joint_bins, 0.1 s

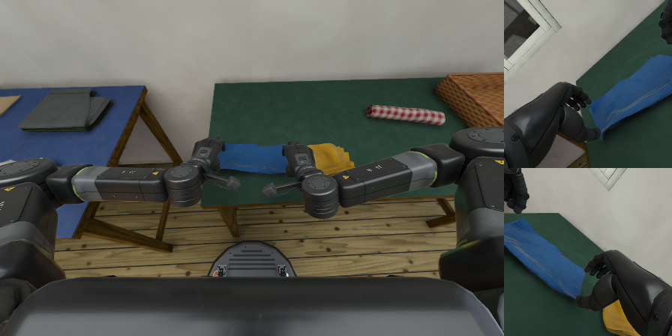R joints 82 43 -112 140 1 -92 103, 403 -116 868, 40 1 -92, 91 7 40, 51, tips 15 12 125, 21 77 125, 4 78 125, -13 78 121, -28 79 109. L joints 66 47 -93 137 0 -84 87, 425 108 867, 40 -4 -92, -91 13 -40, 51, tips 15 -11 125, 21 -77 125, 4 -77 125, -13 -78 122, -28 -80 109. Torso joints 258. Base. Head 0 54. Camera 98 0 1332, 52 0 -85, 0 -100 0

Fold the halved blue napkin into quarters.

134 134 126 128 134 147 118 124 128 128 128 128 128 128 128 128 128 128 128 128 128 128 128 135 132 128 123 142 146 117 125 128 127 128 128 128 128 128 128 128 128 128 128 128 128 128 128 128 128 128 128 128
